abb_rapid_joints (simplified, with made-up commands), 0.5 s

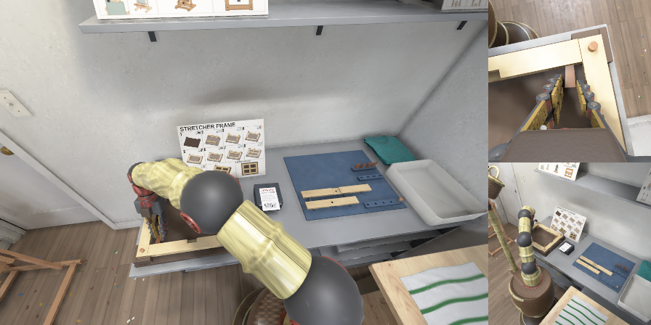R joints -52 24 40 61 18 69 -135, 344 535 858, -36 0 -93, 2 100 -1, 26. Torso joints 126. Base. Camera 54 198 1615, 66 -1 -75, -1 -100 1
MoveAbsJ [-52.3,23.8,39.9,61.2,17.8,69.4,-135.1], v10, fine, tool0;
g_MoveTo 26.1;
Set_torso [125.9];
Set_base [0.0,0.0,0.0];

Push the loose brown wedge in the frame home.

MoveAbsJ [-56.6,16.1,43.7,66.9,4.2,56.0,-130.5], v80, fine, tool0;
Set_base [0.1,0.0,0.0];
